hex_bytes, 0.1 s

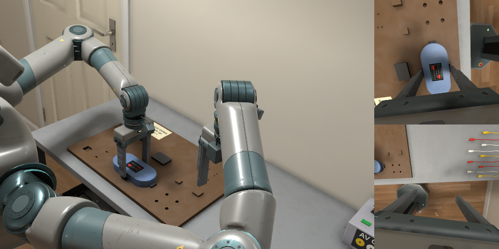R 120 667 746, 0 100 0, 59 0 -81, 128. L -117 903 1141, 0 100 0, -68 0 -73, 88. Base. Camera 945, 3 54 84, 100 -6 0

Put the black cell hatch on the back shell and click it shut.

8008008008008008000008027F37CD800800800443800800800
